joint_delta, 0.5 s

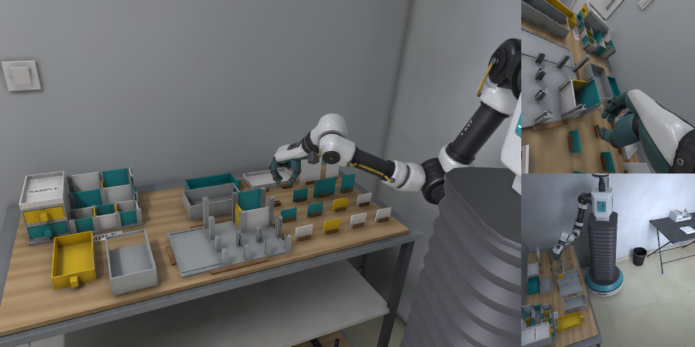R joints 7 14 106 -10 -75 17, 475 -372 164, 4 -23 -97, 94 -31 11, 16, tips 15 31 124, 24 63 125, 6 62 125, -10 40 66, -21 39 59. Torso joints 438. Base. Camera 535 656 692, 1 -90 -44, -100 -3 3

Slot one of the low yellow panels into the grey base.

R369569558476463776501t500500500i500500500m500500500r500500500l500500500 B500500500
